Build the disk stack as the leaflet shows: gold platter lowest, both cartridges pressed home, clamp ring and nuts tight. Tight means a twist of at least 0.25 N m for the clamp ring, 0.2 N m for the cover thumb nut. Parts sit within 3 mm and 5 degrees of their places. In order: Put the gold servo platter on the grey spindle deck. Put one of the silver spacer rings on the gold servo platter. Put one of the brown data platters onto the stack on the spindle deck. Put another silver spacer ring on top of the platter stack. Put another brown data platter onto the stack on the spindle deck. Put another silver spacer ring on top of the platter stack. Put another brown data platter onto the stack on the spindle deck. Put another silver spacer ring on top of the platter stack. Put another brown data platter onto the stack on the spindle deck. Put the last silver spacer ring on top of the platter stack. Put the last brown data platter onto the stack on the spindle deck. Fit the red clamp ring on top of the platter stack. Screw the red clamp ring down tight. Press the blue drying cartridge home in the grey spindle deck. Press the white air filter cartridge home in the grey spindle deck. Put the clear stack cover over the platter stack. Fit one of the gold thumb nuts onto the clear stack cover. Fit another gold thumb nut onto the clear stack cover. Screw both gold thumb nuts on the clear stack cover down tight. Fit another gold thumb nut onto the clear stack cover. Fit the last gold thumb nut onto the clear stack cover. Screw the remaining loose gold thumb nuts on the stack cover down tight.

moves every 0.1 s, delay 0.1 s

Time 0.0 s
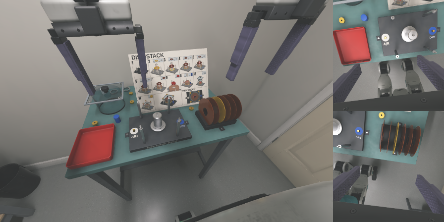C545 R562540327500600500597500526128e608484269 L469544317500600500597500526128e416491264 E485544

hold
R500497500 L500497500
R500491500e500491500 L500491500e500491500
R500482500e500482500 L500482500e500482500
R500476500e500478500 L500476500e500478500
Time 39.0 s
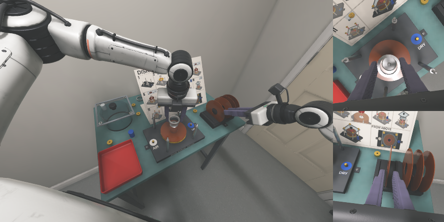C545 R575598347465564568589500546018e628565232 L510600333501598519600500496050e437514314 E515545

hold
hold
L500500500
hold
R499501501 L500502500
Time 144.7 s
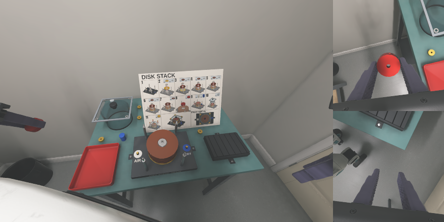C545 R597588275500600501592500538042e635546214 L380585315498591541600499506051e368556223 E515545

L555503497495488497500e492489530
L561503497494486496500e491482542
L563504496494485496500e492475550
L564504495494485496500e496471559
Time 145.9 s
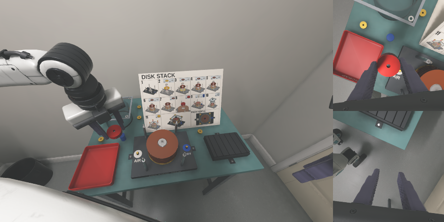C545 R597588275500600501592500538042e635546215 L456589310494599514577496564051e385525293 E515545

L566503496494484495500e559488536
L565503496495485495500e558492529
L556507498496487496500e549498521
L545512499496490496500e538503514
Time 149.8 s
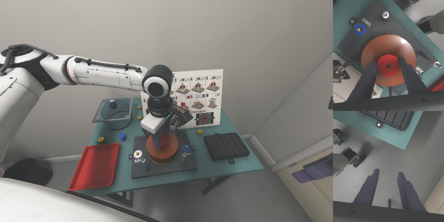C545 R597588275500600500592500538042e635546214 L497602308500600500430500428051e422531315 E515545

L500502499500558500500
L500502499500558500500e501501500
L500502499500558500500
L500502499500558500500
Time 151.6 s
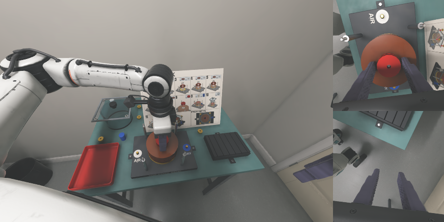C545 R597587275500600501592500538042e635546215 L497602308500600500485500599061e422533316 E515545

L500500500500450500500
L500500500500445500500
L500500500500442500500e501498500
L500499500500441500500
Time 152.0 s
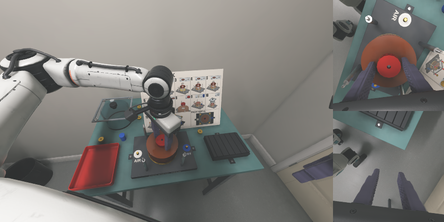C545 R597588275500600501592500538042e635546214 L497603308500600500421500561061e422533316 E515545

L500500500500441500500e501494499
L500501500500441500500
L500499500500441501500
L500499500500441500500
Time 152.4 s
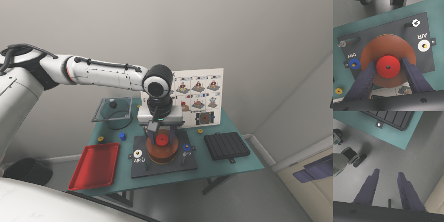C545 R597587275500600501592500538042e635546215 L497602308500600500403500477061e422530315 E515545

L500500500500441500500
L500500500500442500500e501496500
L500500500500442501500
L500500500500441500500
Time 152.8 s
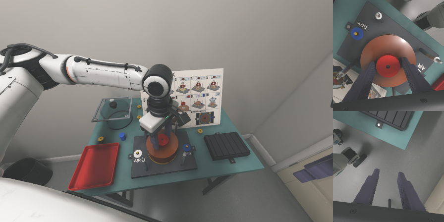C545 R597588275500600501592500538042e635546215 L497602308500600500446500416061e422530315 E515545

L500501500500441500500e500498500
L500500500500441500500
L500500500500441500500e501494499
L500500500500441500500
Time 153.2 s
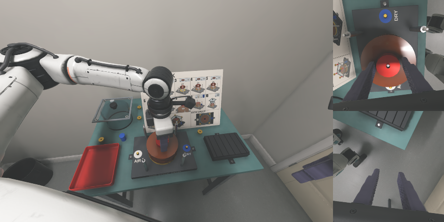C545 R597589275500600501592500538042e635546214 L497603308500600500542500409061e422529315 E515545

L500500500500441500500
L500500500500441500500
L500500500500442500500e501496500
L500500500500442500500
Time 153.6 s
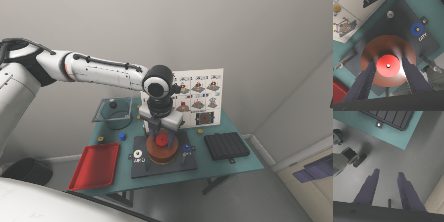C545 R597588275500600501592500538042e635546214 L497602308500600501597500475061e422527315 E515545

L500500500500441500500e501494499
L500500500500441500500
L500500500500441499500
L500500500500444499477
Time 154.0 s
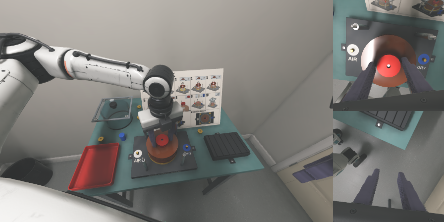C545 R597588275500600501592500538042e635546215 L497602308500600500581500559061e422525315 E515545

L500500500500460500500e500496500
L500500500500477500500
L500500500500490500500
hold
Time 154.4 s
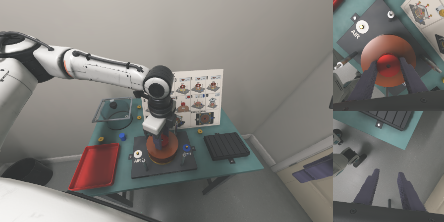C545 R597588275500600501592500538042e635546214 L497603308500600500540500591051e422525315 E515545

hold
hold
hold
L499500499500519500500
L499500499500538500500
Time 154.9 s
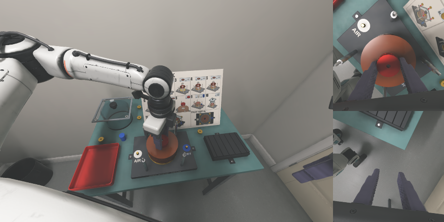C545 R597588275500600501592500538042e635546214 L497603308500600500549500587050e422525315 E515545

L499500499500550500500e500502500
L500500499500556500500
L500500500500559500500
L500500500500560500500
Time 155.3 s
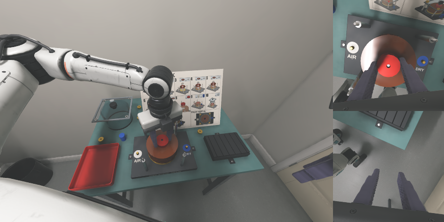C545 R597588275500600501592500538042e635546214 L497603308500600500597500525050e422527315 E515545

L500500500500560500500e500502500
L500500500500559500500
L500500500500559500500
L500500500500559500500e501502500
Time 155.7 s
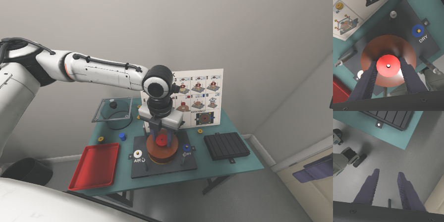C545 R597588275500600501592500538042e635546214 L497602308500600500580500440050e422528315 E515545

L500500500500559500500
L500500499500559500500
L500500499500559500500
L500500499500559500500e502500500
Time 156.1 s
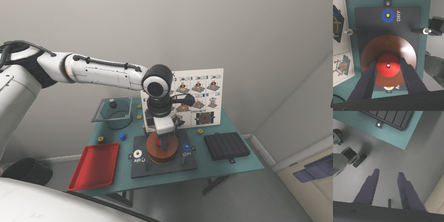C545 R597588275500600501592500538042e635546214 L497602308500600500504500400050e422530315 E515545

L500500499500559500500
L500500499500560500500
L500500499500560500500
L500500499500559500500e501500500
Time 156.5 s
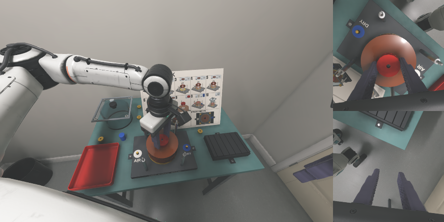C545 R597588275500600500592500538042e635546215 L497602308500600500433500426050e422530315 E515545

L500501499500559500500
L500500499500559500500
L500500499500559500500
L500500499500559500500e501500500
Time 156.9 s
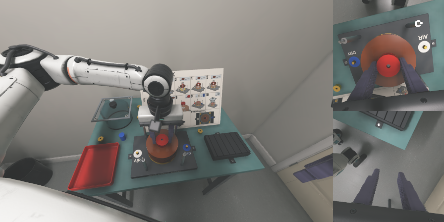C545 R597587275500600501592500538042e635546215 L497602308500600500401500516050e422532315 E515545

L500500499500559500500
L500500499500559500500
L500500499500560500500e500501500
Re500497499 L500500499500557500511
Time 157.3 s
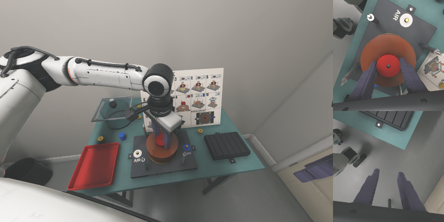C545 R597587275500600501592500538042e635546215 L497602308500600500441500581050e422532315 E515545

L500500499500541500500
L499500499500523500500
L499500499500510500500
hold
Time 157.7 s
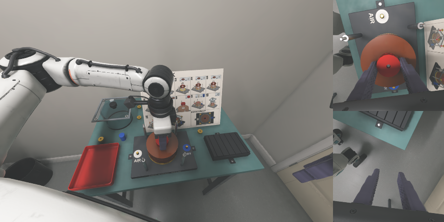C545 R597588275500600501592500538042e635546215 L496603308500600500491500600061e422533315 E515545

hold
hold
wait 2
L500500500500481500500
L500500500500462500500
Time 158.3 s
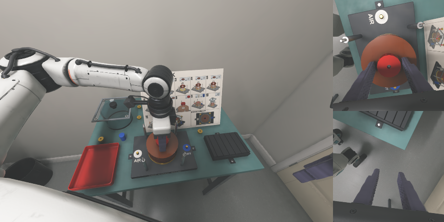C545 R597588275500600501592500538042e635546215 L497602308500600500480500598061e422533315 E515545

L500500500500450500500
L501500500500444500500
L501500500500442500500e501495500
L500500500500442500500
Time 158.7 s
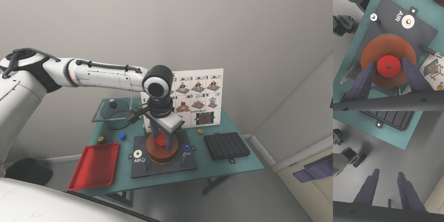C545 R597588275500600501592500538042e635546215 L497602308500600500422500562061e422533316 E515545

L499500500500441500500
L499501500500441500500
L500500500500441500500e501497500
L500500500500441500500
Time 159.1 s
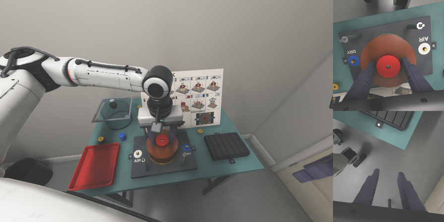C545 R597588275500600501592500538042e635546214 L497603308500600500405500468061e422532315 E515545

L500500500500441500500
L500501500500441500500e501497500
Re500503501 L500500500500441500500
L500499500500442500500e501494499
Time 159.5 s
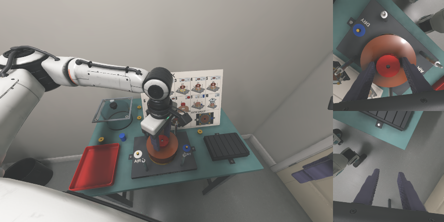C545 R597589275500600501592500538042e635546214 L497603308500600500465501406061e422531315 E515545

L500500500500442500500
L501500500500441500500
L500500499500441500500
L500500500500441500500e501496500
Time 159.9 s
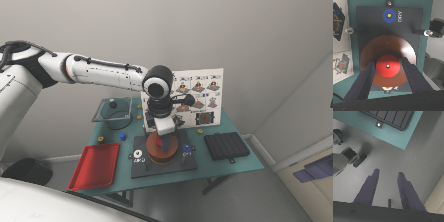C545 R597588275500600501592500538042e635546215 L497603308500600501550500414061e422529315 E515545

L500500500500441500500
L500500500500441500500
L500500500500441500500e501494499
L500500500500441500500
